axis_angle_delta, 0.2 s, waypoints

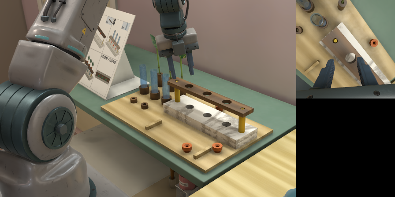R 607 231 154, 17 -2 -99, 80 -58 15, 41. Camera -136 -553 624, 55 70 -45, 77 -64 -7

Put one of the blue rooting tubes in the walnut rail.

position: 0.1 4.0 0.0; rotation: 0.21 0.00 -0.98 15.9
